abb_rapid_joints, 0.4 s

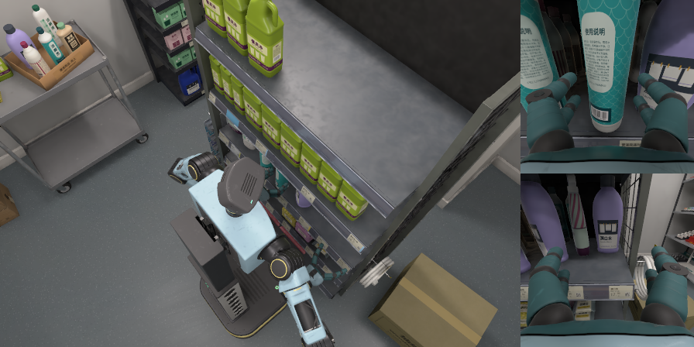R joints -47 67 -38 125 80 75 42, 290 -279 105, 100 1 0, 1 -100 0, 112, tips 19 -67 131, 19 67 130, -19 67 130, -19 -67 131. L joints -15 43 -60 118 89 68 18, 362 148 94, 100 2 0, 2 -100 0, 82, tips 19 49 131, 19 -49 132, -19 -49 131, -19 49 131. Torso joints 734. Base. Camera -173 -464 1655, 28 39 -88, 78 -63 -3
T_ROB_R: MoveAbsJ [-47.0,67.3,-38.3,124.7,79.8,74.8,41.9], vmax, fine, tool0;
T_ROB_R: g_MoveTo 111.7;
T_ROB_R: Set_thumb [18.9,-67.0,130.5];
T_ROB_R: Set_index [18.6,67.1,130.3];
T_ROB_R: Set_middle [-18.6,67.2,130.3];
T_ROB_R: Set_ring [-18.6,-66.8,130.7];
T_ROB_L: MoveAbsJ [-15.4,42.6,-59.8,117.7,88.8,68.5,18.4], vmax, fine, tool0;
T_ROB_L: g_MoveTo 81.9;
T_ROB_L: Set_thumb [18.6,49.1,131.2];
T_ROB_L: Set_index [18.6,-49.0,131.6];
T_ROB_L: Set_middle [-18.6,-48.7,131.4];
T_ROB_L: Set_ring [-18.6,48.7,131.2];
Set_torso [733.7];
Set_base [0.0,0.0,0.0];

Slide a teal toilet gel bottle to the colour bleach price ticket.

T_ROB_R: Set_thumb [19.0,-67.6,130.8];
T_ROB_R: Set_index [18.6,67.4,130.7];
T_ROB_R: Set_ring [-18.6,-66.7,130.8];
T_ROB_L: MoveAbsJ [-12.2,41.3,-57.4,116.2,92.7,64.8,17.3], vmax, fine, tool0;
T_ROB_L: g_MoveTo 82.3;
T_ROB_L: Set_thumb [18.6,49.3,131.2];
T_ROB_L: Set_index [18.6,-49.3,131.5];
T_ROB_L: Set_middle [-18.6,-49.1,131.3];
T_ROB_L: Set_ring [-18.6,48.6,131.1];
